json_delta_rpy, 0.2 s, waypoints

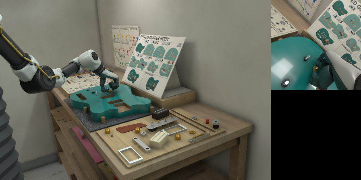R 571 -379 893, 1 0 -100, 76 -65 1, 12, tips 19 28 107, 18 66 107, 7 44 72, -10 42 64, -22 41 58. Base. Camera -585 -780 1272, 93 22 -30, 20 -98 -7

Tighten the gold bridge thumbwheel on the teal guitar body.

{"arm": {"position": {"x": -0.1, "y": -0.4, "z": 0.3}, "grip": 0.10, "thumb": {"thumb_x": -13.0, "thumb_y": 1.0, "thumb_z": 0.0}, "index": {"index_x": 11.0, "index_y": -3.0, "index_z": 0.0}, "middle": {"middle_x": 0.0, "middle_y": 0.0, "middle_z": -0.8}, "little": {"little_x": 0.2, "little_y": 0.0, "little_z": 0.1}}, "base": {"forward": 0.1, "left": 0.2, "turn_left": 0.0}}
